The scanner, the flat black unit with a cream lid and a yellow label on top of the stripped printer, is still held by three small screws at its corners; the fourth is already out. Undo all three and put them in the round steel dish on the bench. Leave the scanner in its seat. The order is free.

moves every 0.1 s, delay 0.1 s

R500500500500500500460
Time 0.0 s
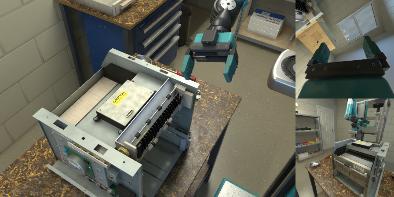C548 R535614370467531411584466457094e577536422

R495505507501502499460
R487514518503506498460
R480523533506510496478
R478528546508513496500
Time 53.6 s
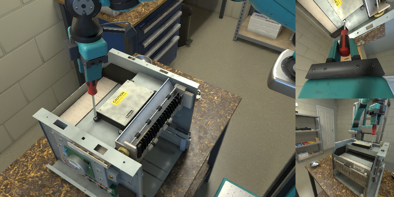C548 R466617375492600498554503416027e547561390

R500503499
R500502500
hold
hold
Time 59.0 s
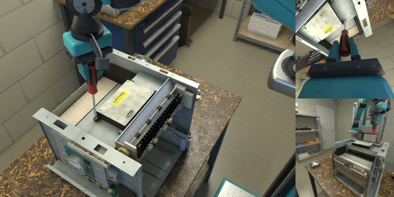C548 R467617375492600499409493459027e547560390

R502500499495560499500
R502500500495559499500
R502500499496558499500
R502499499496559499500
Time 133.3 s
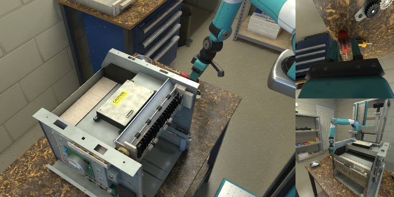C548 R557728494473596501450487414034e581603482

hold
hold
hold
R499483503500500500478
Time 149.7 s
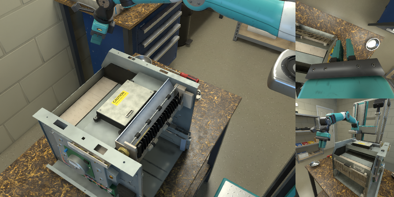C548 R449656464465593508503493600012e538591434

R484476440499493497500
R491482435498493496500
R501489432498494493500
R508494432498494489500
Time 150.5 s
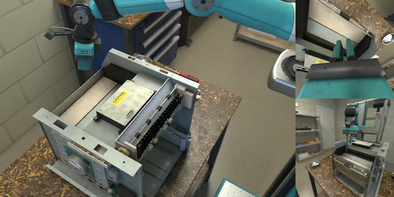C548 R453648411487599499483498599012e535581407

R518497434500491491500
R516497434501491492500
R512501440501492494500
R508508447500494496500
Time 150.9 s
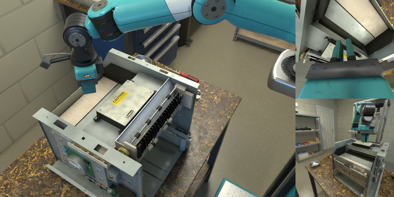C548 R460647384498600500471499596012e536579393

R503515461
R499519475
R498514489500500500500
hold
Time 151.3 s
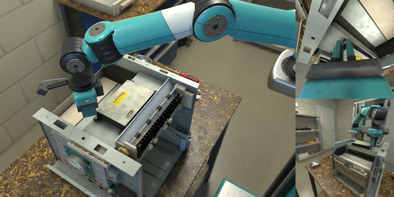C548 R460653373500600500469500595012e535585387

hold
hold
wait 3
R500504501
R500508501
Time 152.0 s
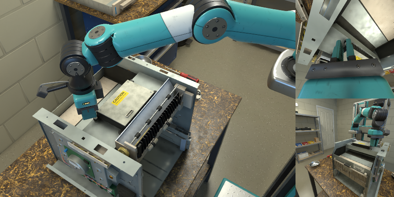C548 R460653373500600500469500595012e535585387

R500509501
R500508501
R500508500
R500508500
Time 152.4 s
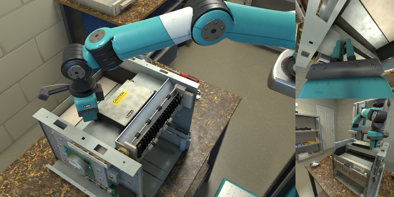C548 R460657373500600500469500595012e534587387

R500506500
R500506500
hold
hold
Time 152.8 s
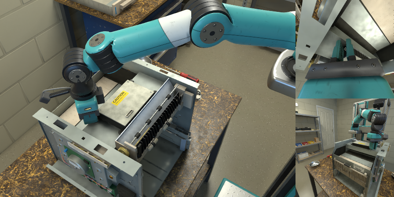C548 R460660373500600500469500595012e534588387

hold
hold
R500500500500500500488
hold
hold
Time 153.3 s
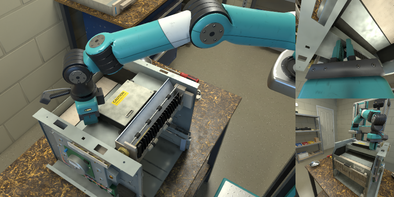C548 R460660373500600500469500595009e534588387

hold
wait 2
R500497500
R500494500
R500492500
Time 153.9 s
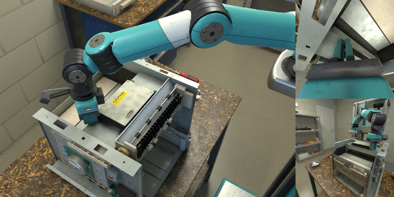C548 R460659373500600500469500595008e534587387

R500492500
R500488500
R499483503
R493483517500504502500
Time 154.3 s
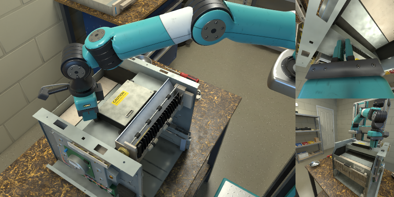C548 R460654373500600500469500595008e535585387

R486487534500510505500
R482496551500516506500
R481502561500519507500
R484506567500522506500
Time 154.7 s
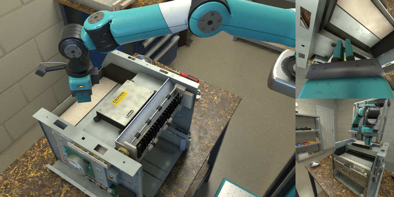C548 R453651392492600501488499599008e533586397

R490506566501524505500
R493504568501527504500
R495502567500527505500
R493497568501525508500
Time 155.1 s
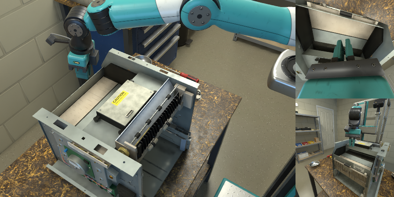C548 R449653419487599505525499597008e532589409

R492493569502522510500
R491491567503519512500
R492490569504518513500
R496493568504515513500
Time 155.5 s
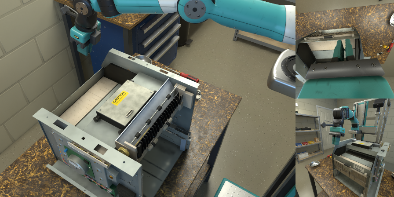C548 R445650448474596513552502586008e533592421

R499496568505513513500
R504502568506512512500
R508509566507511510500
R514520562507510507500
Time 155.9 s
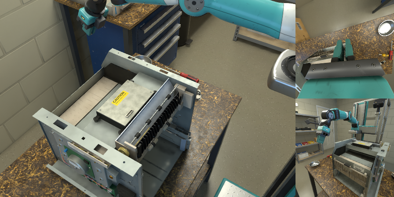C548 R446650476462589526566506575008e536594433

R519531557506509505500
R523542548505508503500
R525547537504506501500
R528554529503506498500
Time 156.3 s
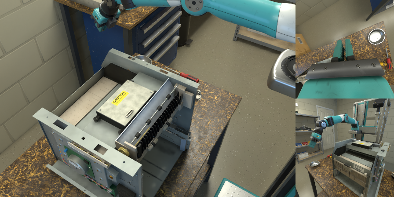C548 R455666497461584537574505567008e539601442

R530557523502505497500
R532557518501505498500
R534556516501505498500
R536554516501506499500
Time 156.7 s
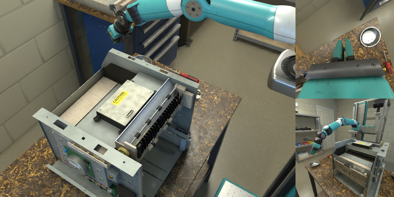C548 R468689506467585541579501562008e541609447

R537553517502507499500
R540549520503509501500
R537540521503509502500
R531527519502507502500
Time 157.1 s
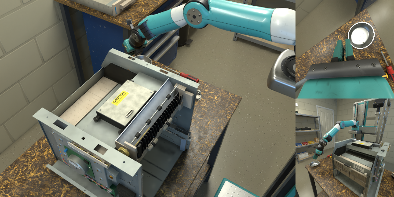C548 R483709514471583548585500552008e545619452

R523518515502505501500
R512507508502503501500
R504503504
hold
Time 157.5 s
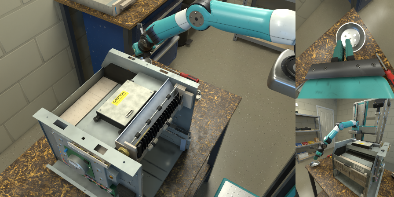C548 R490714518472582551588500548008e547621455

hold
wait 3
R500507499
R501515499
R501522499
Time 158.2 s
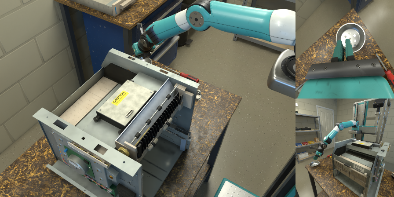C548 R489716518473582551588500548008e547625454

R501523500501499501500
R501524499
R501523499
R500519500501500500500
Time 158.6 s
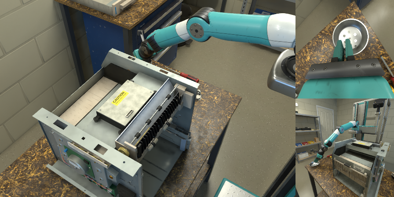C548 R490725518472581551588500548008e549637453

R500514500
R500510500
R500508500
hold
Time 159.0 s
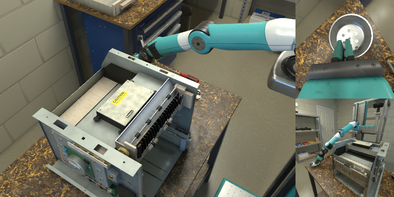C548 R490731518472581552588500548008e552646451

hold
hold
R500500499500500500510
R500500499500500500504
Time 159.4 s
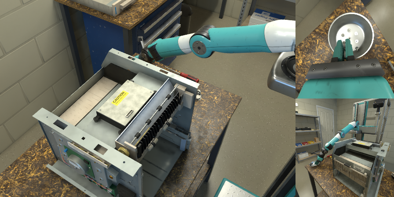C548 R490732518472581552588500548008e552646451

R500500500
hold
hold
hold
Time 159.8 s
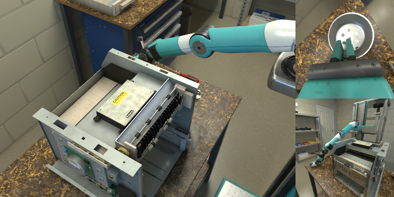C548 R490732518472581552588500548012e552647451

hold
hold
hold
R498484500
R495467498498501501500
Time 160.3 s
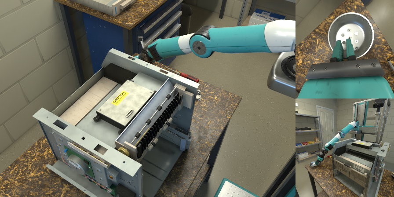C548 R490730518472581551588500548012e551643451

R488451489494503501500
R486448478489505500500
R485442470487506499500
R489441466486507499500
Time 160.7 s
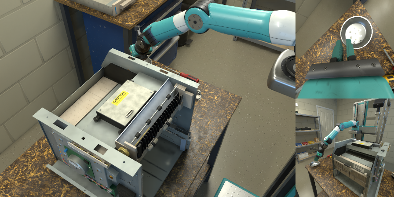C548 R485709510474587543590506543012e545615452

R492443464486507498500
R494441462487507498500
R496442460488507497500
R498443460489507498500
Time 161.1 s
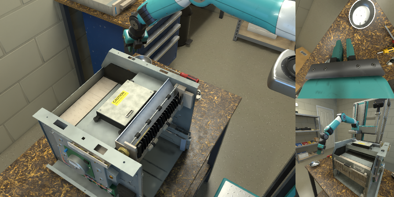C548 R483685495480593529594510532012e544591446

R498444460489506498500
R498444459490506498500
R496445456492505499500
R495448453493505500500
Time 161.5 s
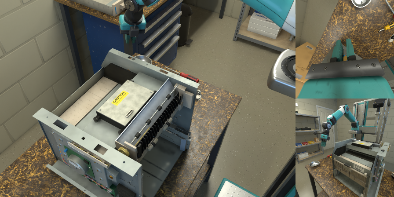C548 R482663478484597519597512523012e547571438

R494454449493504500500
R493461443493503499500
R496472437493502497500
R500483434493501495500
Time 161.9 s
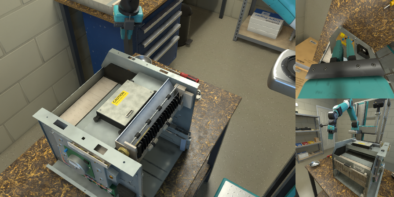C548 R480647456486598510598512517012e551559426

R506493431493501493500
R512501432493501492500
R515509439494501492500
R514513446496501493500
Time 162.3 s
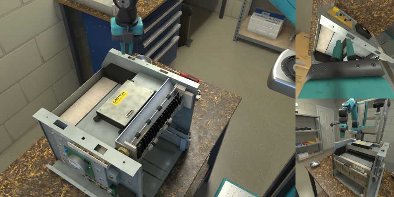C548 R485646429496600502599504515012e552554415

R509518460
R504519473499500498500
R501514488
hold
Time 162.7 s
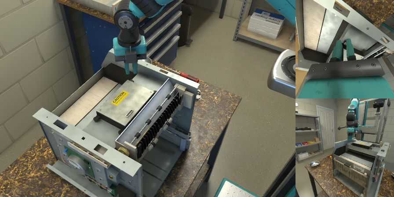C548 R488653417500600500599500515012e550556410

R500500500
hold
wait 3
R499504500
R499508500
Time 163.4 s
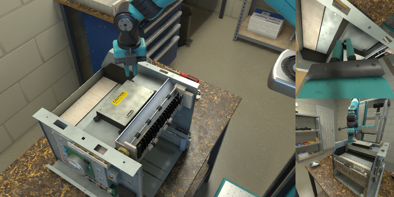C548 R488653417500600500599500515012e549556410

R500510500
R500508500
R500508500
R500507500
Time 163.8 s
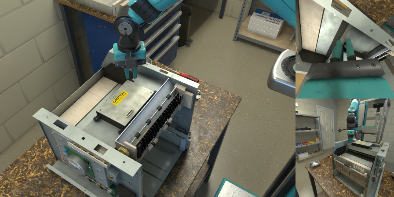C548 R487657417500600500599500515012e548558410

R500506499
R500506500
hold
hold
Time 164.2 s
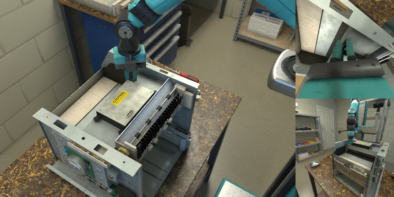C548 R487660417500600500599500515012e547559410

hold
R500500499500500500488
hold
hold
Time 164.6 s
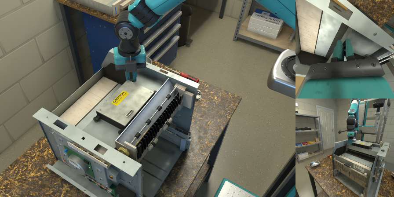C548 R487660417500600500599500515008e547559410

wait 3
R499497500
R499494500
R499492500
R500492500
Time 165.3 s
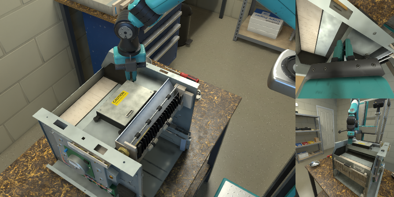C548 R487658417500600500599500515008e548559410

R500488500
R499483502
R494478514500498502500
R489475530501496505500
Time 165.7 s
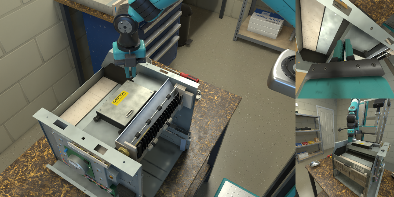C548 R487653417500600500599500515008e550556411

R487477547503494506500
R489482557504494506500
R495489565504494505500
R501499566504495503500
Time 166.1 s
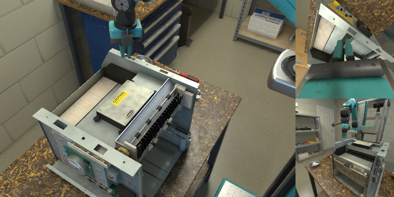C548 R482644438491600503597508523008e552555420

R504512564504496501500
R505524561504496501500
R505536556505495501500
R502544550505494501500
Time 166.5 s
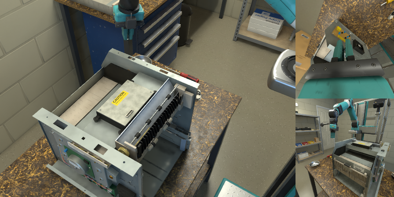C548 R483650464489599508595509530008e550564433

R499549544506493501500
R498552541506492503500
R499553540507492504500
R500552541508492504500
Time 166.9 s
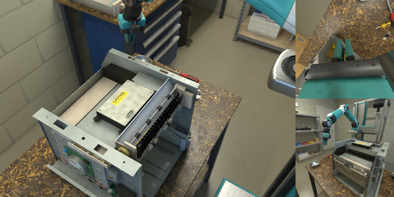C548 R482670482485598514591508540008e546580443

R504553542509492504500
R507551542510493505500
R512550542510494504500
R516550541510494503500
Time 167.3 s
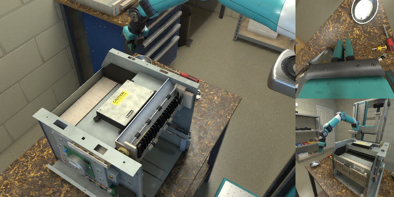C548 R484692500478594524586507551008e546599453

R520546538510494502500
R521542535510494502500
R518532527509495501500
R514522519506497501500
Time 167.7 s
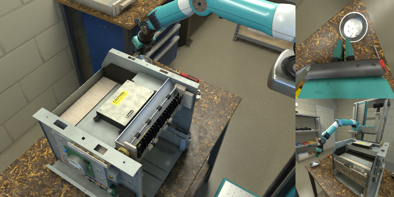C548 R492710516473590534581502559008e550615460

R507510509503499500500
R503503504
R500500500501500500500
hold
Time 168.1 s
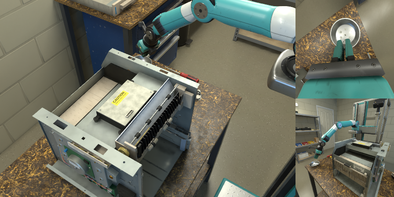C548 R495714519472588537580500560008e551618461

hold
hold
hold
R500508499
R500516498
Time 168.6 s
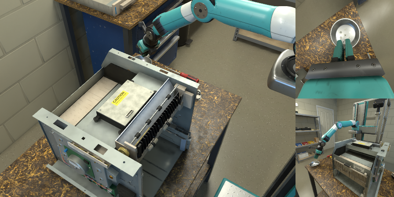C548 R495714519472588538580500560008e551619461

R500523498
R499524498
R499525498
R499524498
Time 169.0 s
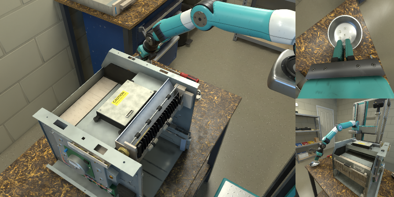C548 R495723519472588538580500560008e552630459

R499520499
R499515500
R500511500
R500508500
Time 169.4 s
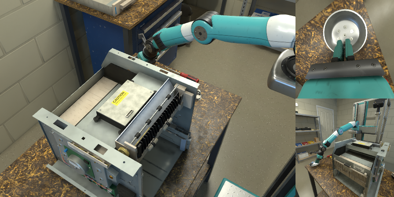C548 R494731518472588538580500560008e554640457

R500504500
hold
hold
hold
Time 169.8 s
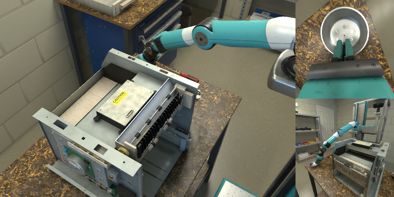C548 R495733518472588538580500560008e555642457

R500500500500500500510
R500500500500500500504
hold
hold
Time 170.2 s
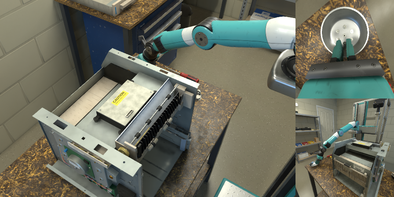C548 R495733518472588538580500560012e555642457

hold
hold
R500490500
R500479500
R500467500
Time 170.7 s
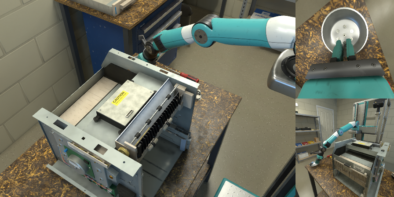C548 R494728518472588538580500560012e553635458

R501463499499500500500
R503456497497500499500
R505458495496499498500
R504471496
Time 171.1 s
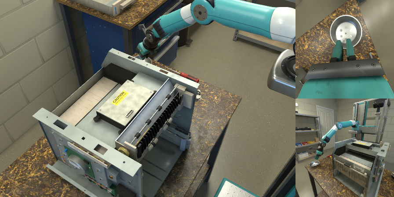C548 R495712517472589535580501560012e551614461

hold
hold
hold
R504481496496500498540
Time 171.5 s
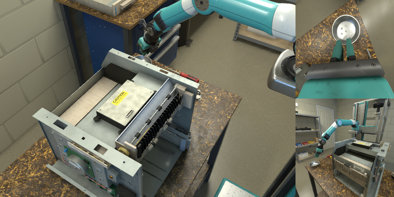C548 R496709517473590534579501561012e551611461

R509464491493499497540
R510455490493499498540
R510463490493499497540
R507469491494499497533
